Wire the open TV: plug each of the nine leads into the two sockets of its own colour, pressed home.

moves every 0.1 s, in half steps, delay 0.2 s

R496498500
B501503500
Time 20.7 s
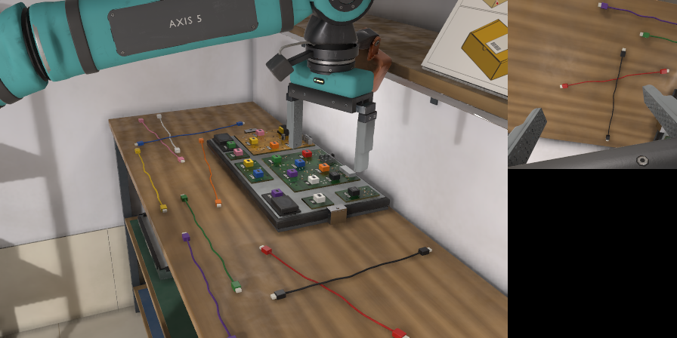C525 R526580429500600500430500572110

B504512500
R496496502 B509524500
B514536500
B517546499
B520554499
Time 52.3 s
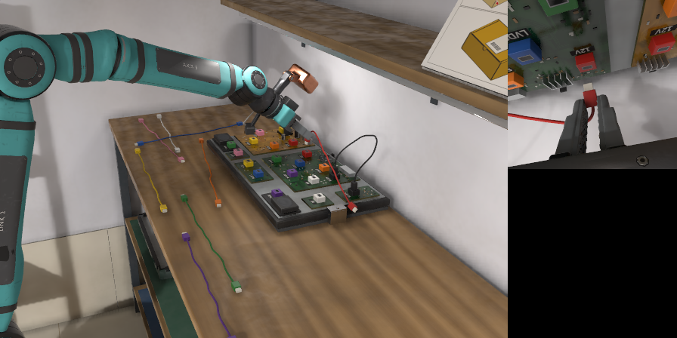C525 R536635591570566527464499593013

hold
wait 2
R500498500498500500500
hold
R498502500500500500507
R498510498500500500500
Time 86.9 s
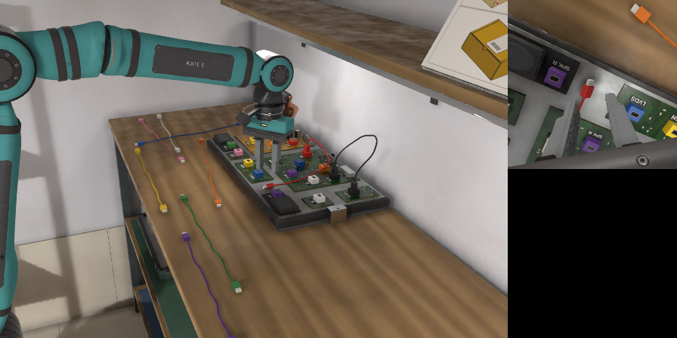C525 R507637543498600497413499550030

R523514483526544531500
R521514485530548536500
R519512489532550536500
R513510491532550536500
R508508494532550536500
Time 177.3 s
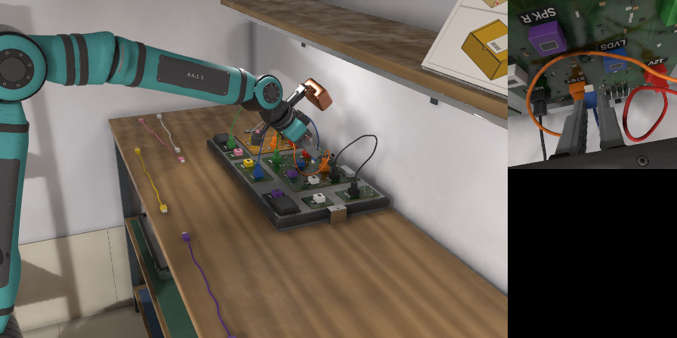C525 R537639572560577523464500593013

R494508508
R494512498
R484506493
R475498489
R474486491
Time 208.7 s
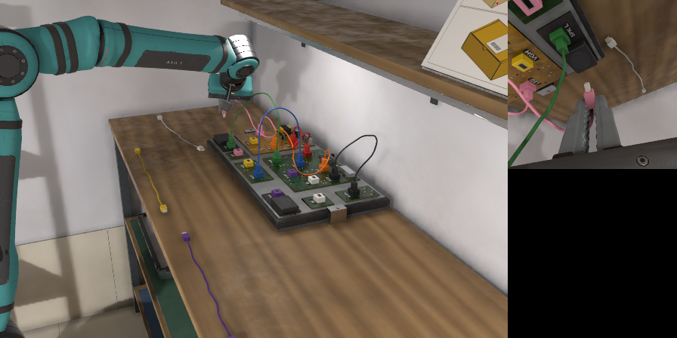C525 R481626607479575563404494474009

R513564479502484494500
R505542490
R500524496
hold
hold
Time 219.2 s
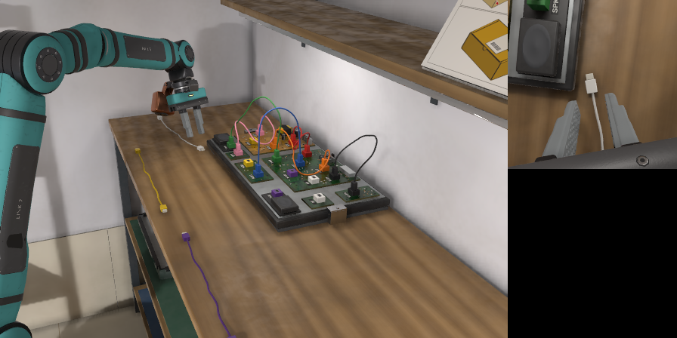C525 R457648625514598483422500438030

R504538492
R504532494
R502520494
R502512494500502500470
hold
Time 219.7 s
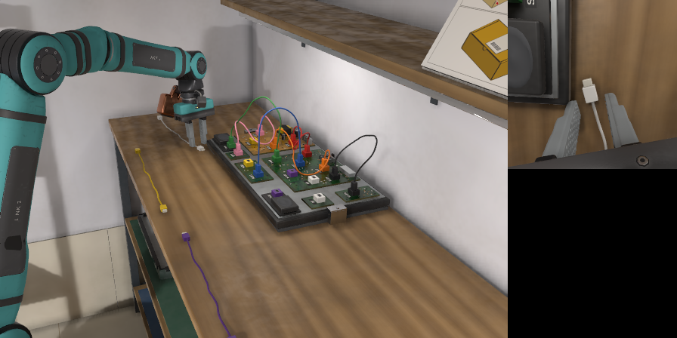C525 R457654625507599490420500440030

hold
hold
hold
R504502494498500500500
R502500492
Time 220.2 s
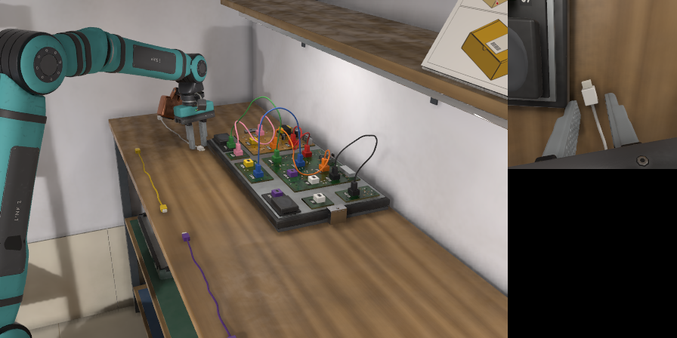C525 R457655625507599491420500440025

hold
hold
R500498498
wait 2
R500468496506500498500
R498436494512502495500
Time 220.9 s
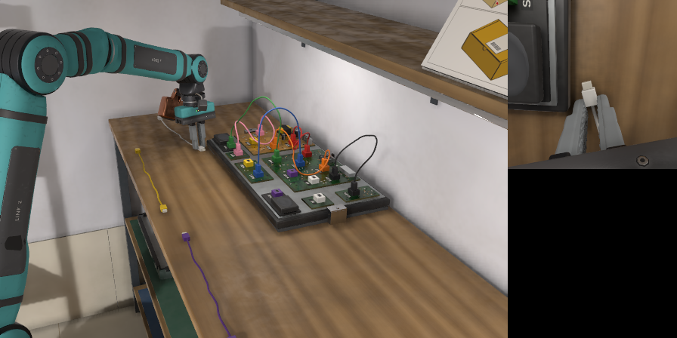C525 R458656624507599490420500440013

R497394486518504491500
R495368478525508487500
R496348470531510486500
R496338464535512486500
R496332460537514486500
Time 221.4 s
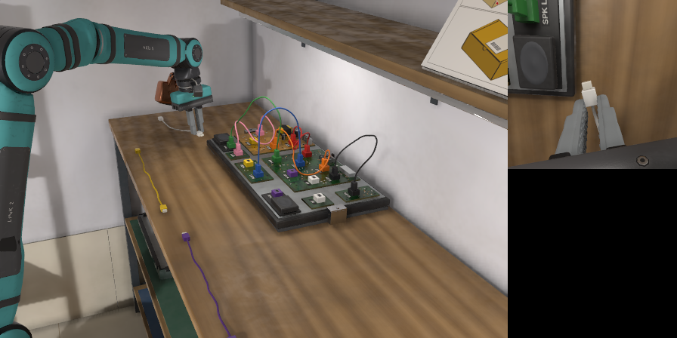C525 R457634621514599504418514444013

R496330458539516486500
R498332454541518486500
R501332448541520486500
R505336438543522486500
R508338430543524486500
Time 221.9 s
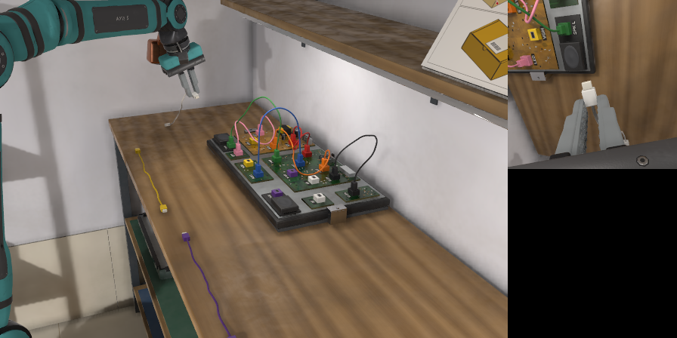C525 R457605614524594525415532458013

R512344421543526486500
R517350413543528488500
R525362399543530488500
R532374388543532490500
R539388374540534492500
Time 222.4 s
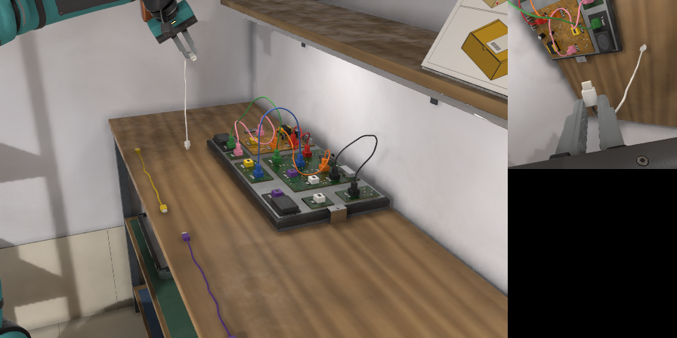C525 R459575599537581544413548485013

R545402364540538492500
R552420356538540494500
R556436351536542494500
R562454345534544496500
R564468343532546496500
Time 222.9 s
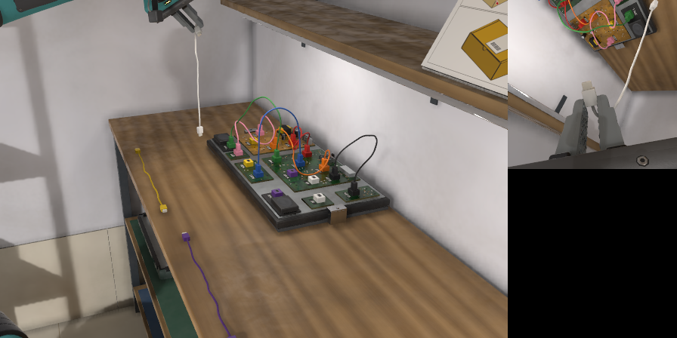C525 R468557573553566553416551520013

R568484341532548498500
R570498339530548498500
R574518342528548499500
R574534344526548501500
R576558354524548505500
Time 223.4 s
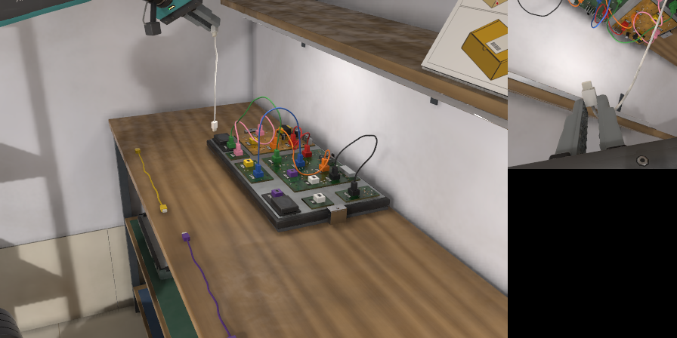C525 R481554543570554548429544555013

R575578364522546507500
R572606386519542511500
R569628405517536515500
R568646433517530517500
R566658457515526519500
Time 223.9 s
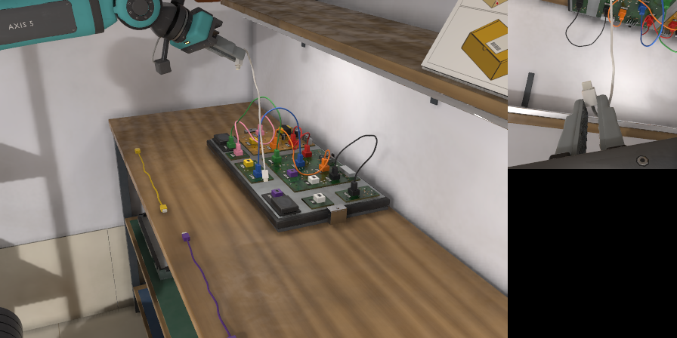C525 R496569518579551534447530579013

R565662483515522521500
R566660501513518521500
R575654516513514521500
R585646526511512519500
R600632537511510517500
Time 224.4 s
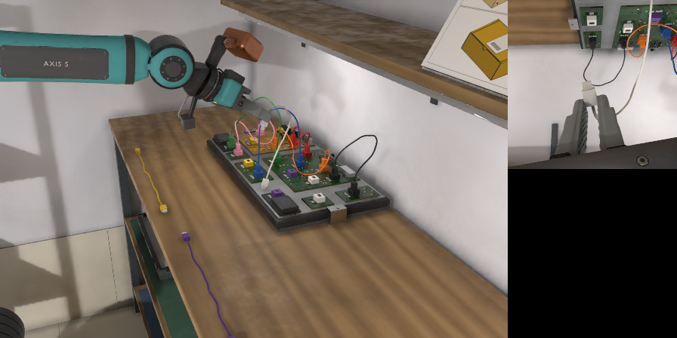C525 R509600514576558528456515589013

R612618544511510515500
R620602548509510513500
R622588548509508511500
R610576544508506506500
R592568537506506506500
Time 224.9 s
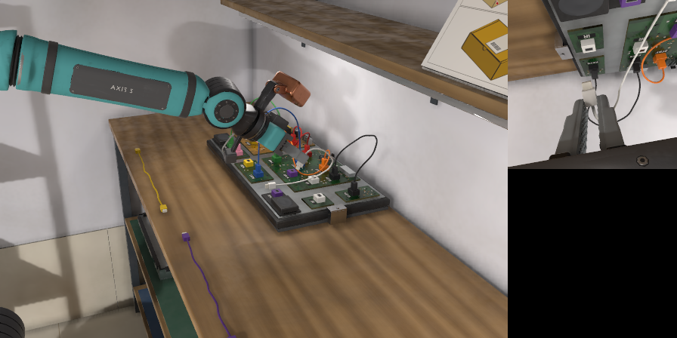C525 R531623522572564527461504592013

R563562525502504506500
R537556516
R516540507500500504500
hold
hold
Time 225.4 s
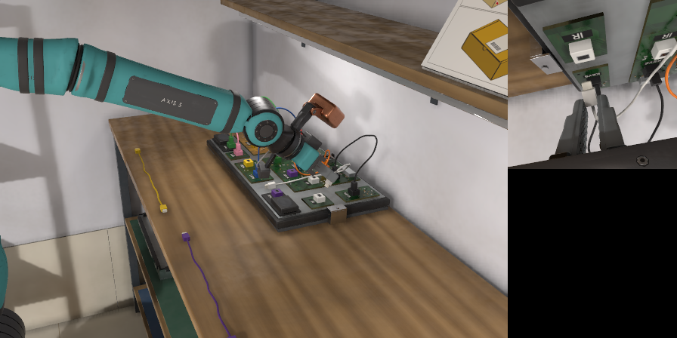C525 R544636527570566527464500593013

hold
hold
hold
hold
hold
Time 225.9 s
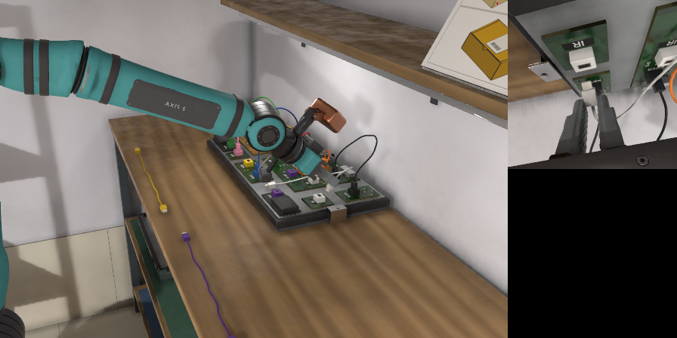C525 R545637527569567527463500593013

R496496504
hold
hold
hold
R496498500
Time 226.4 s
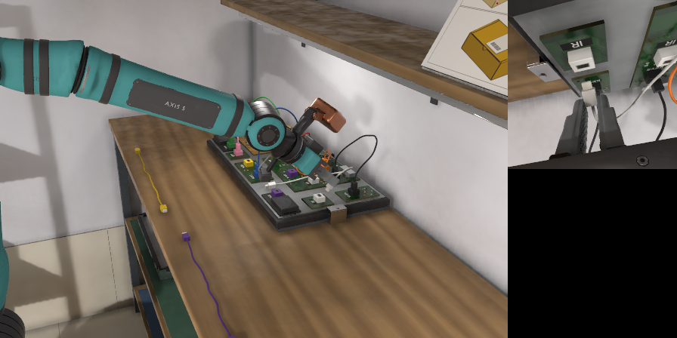C525 R544637527569567527464500593013

hold
hold
R494508500500500500507
R492520500
R492524500
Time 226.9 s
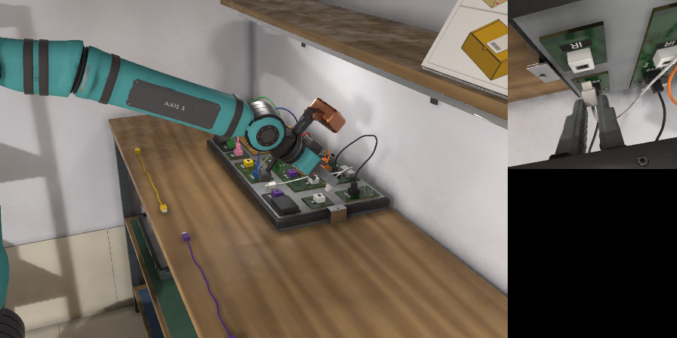C525 R544638527569567527463500593013

R492520500
R486510497
R480500493
R474492491
R472490491
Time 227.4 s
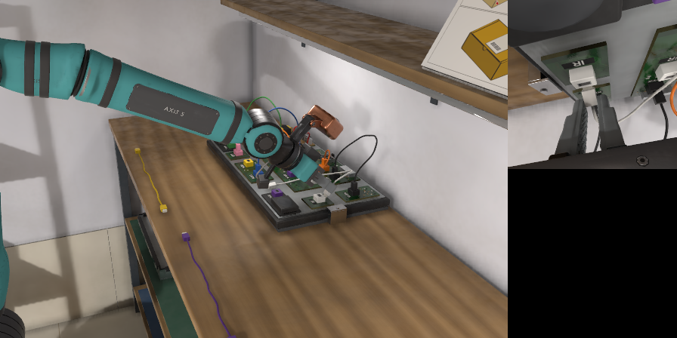C525 R542641527570566527464500593014

R478484491500500502507
R484478495
R482478493
R476484491
R476492491
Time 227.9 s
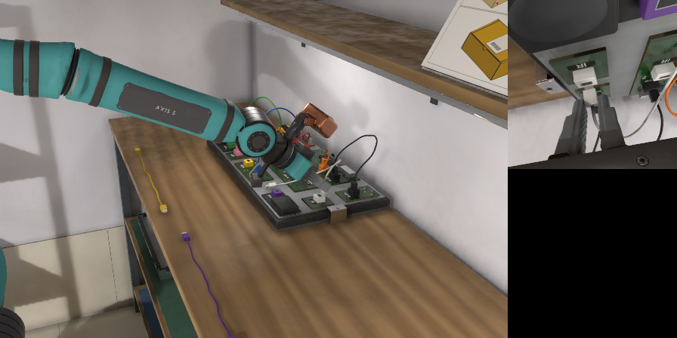C525 R539639526569567527464500593014

R484500495
R492506498
R496510500
R498508500
hold
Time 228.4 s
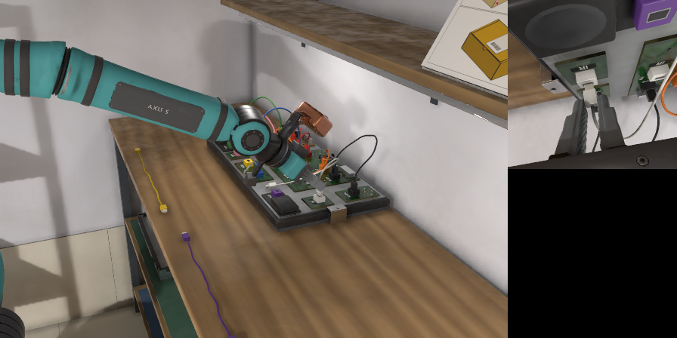C525 R537639525569567527464500593013

hold
R500504500495500510490
R500506500493500516500
R502512500493500518500
R500520500
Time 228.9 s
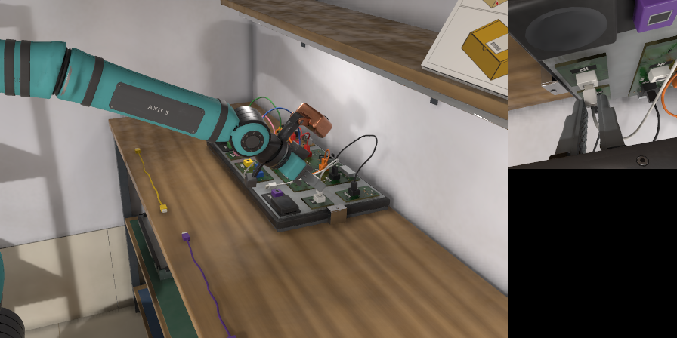C525 R537639525568569527464500593013

R498524500500500498500
R494524500505500486500
R494518500509500476500
R494512500509500476500
R496510500502500492500
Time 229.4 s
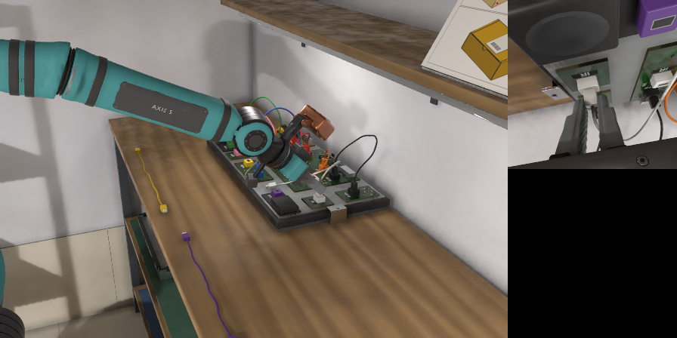C525 R537641525570566527464500593013

R498506500495500512500
R498506500493500518500
hold
hold
hold
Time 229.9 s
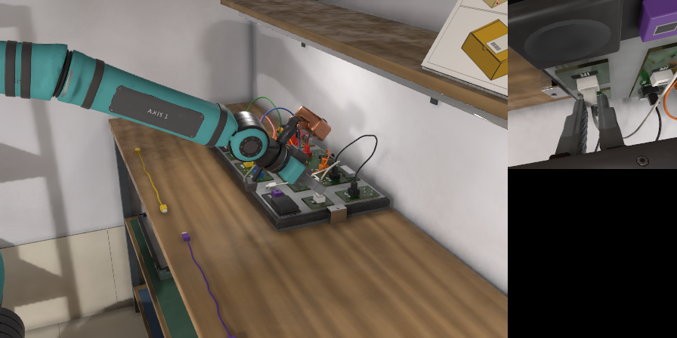C525 R537641525570566527464500593013

hold
R498502500498500504517
R498498500
R500492500500500502500
R496488500
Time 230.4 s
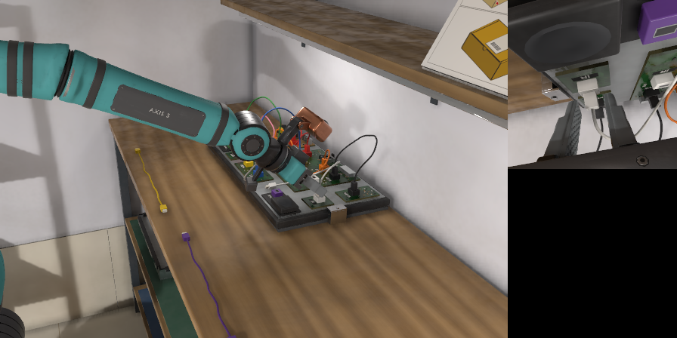C525 R537642525569567527464500593030

R486470495502500496500
R472452499
R449450517500496506500
R428460544495492524500
R419476564486490545500
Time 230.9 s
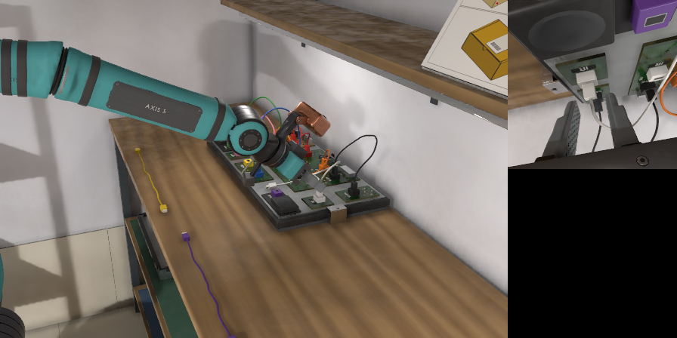C525 R532635526568568527463499593030

R416482568479490561500
R425484562472492571500
R435486553468494574500
R450490545464496574500
R460494538464496570500
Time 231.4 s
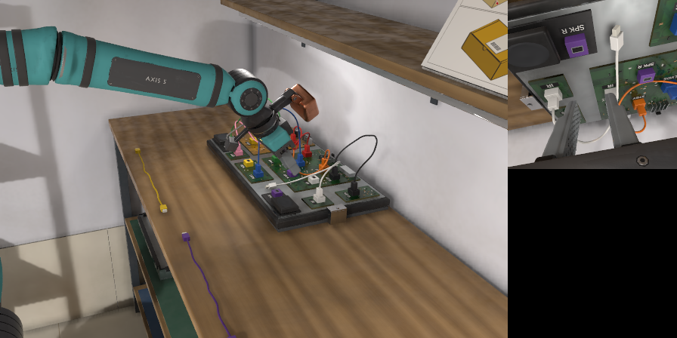C525 R519633537538590520459497591030

R470500531467498562500
R477508523471498555500
R483516513476500543500
R488522505482500533500
R492516502489500521500
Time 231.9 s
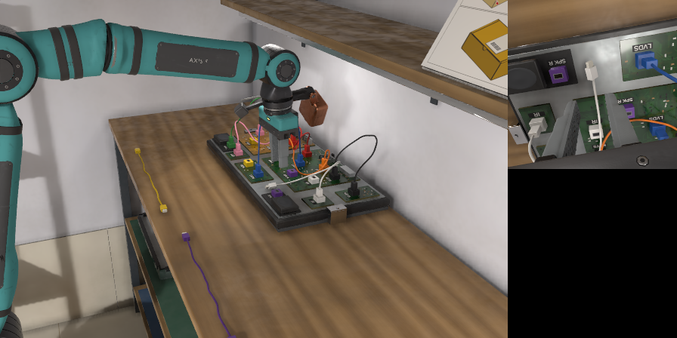C525 R514634543496600499458500591030

R494510500
hold
hold
hold
hold
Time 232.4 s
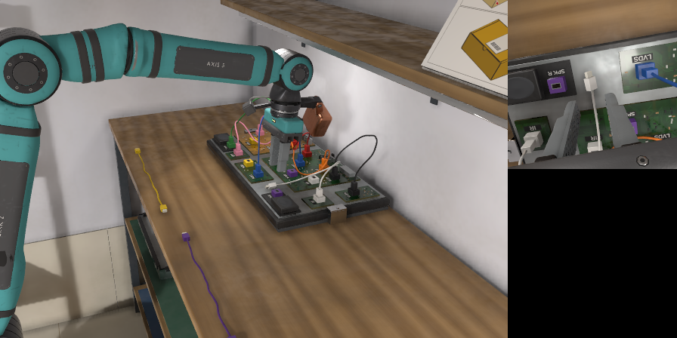C525 R513636543489599495458500591030

hold
R492506504485500485496
R486514507469500472500
R481518511456500460500
R484518509452500455500
R490516505450500453500
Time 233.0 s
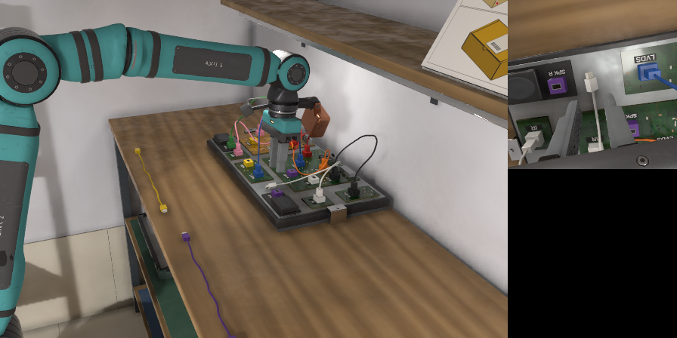C525 R511638544499599483459515590026

R494516500452500455500
R500522494466500466500
R505530486
R507530484
R507524484
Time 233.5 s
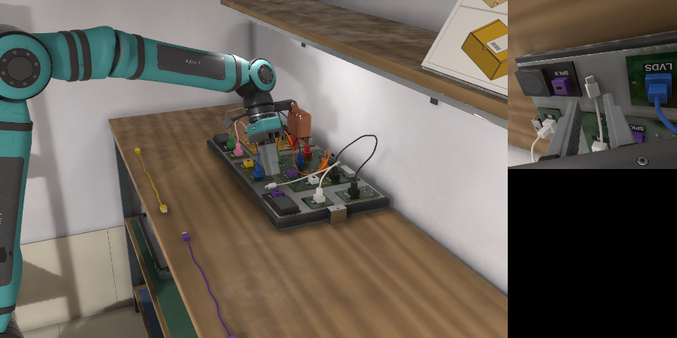C525 R511643544523587457468549581026

R503514490498500500500
R500508494498500500474
hold
R498500498
hold
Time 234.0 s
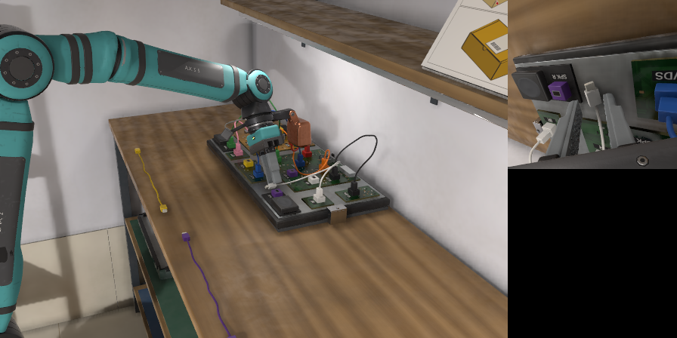C525 R512646542524586456468550580010

hold
hold
hold
R496484508506498500510
R491460516514496501530
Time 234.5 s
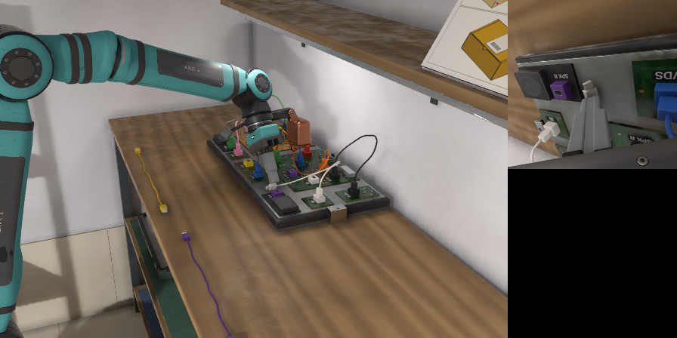C525 R511645542524586455468551580000

R487438513526498509500
R484428501537500520500
R481442483544500532500
R474462469550500541500
R468482458554500545500
